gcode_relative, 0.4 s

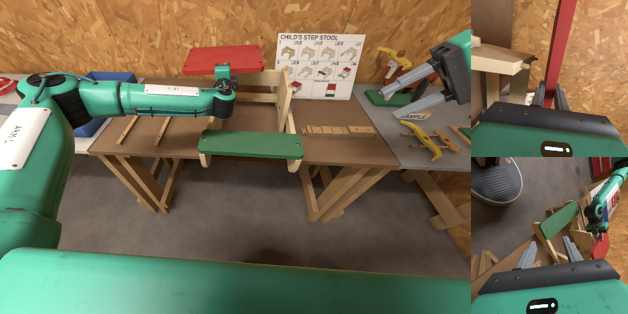R 475 -314 329, 6 67 -74, 23 71 66, 55. L 775 82 251, 100 7 1, -2 4 100, 19. Base. Camera 133 3 538, 63 4 -78, 6 -100 0

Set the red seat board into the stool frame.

T2 G91 G1 X-17.0 Y-94.5 Z-13.2 A1.3 B0.9 C-4.7 S0.0
